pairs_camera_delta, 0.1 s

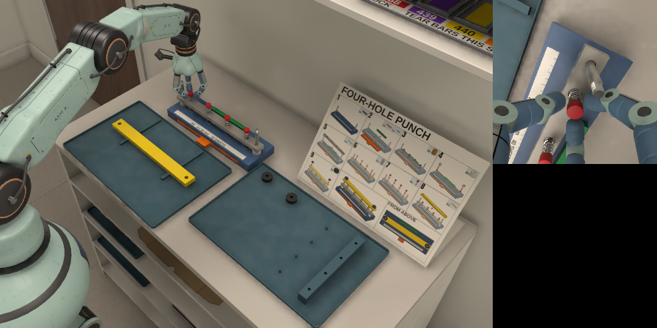R -172 -221 1622, 0 69 73, 75 -48 45, 21, tips 0 -18 146, 16 9 147, -16 9 146. Base. Camera 1125, 0 -69 -73

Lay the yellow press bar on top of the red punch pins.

position x=-1 y=-7 z=-21 rotation rx=+0.1 ry=+0.0 rz=+0.0 grip=+18 thumb thumb_x=+0 thumb_y=-12 thumb_z=+0 index index_x=+10 index_y=+6 index_z=+0 middle middle_x=-11 middle_y=+6 middle_z=+0
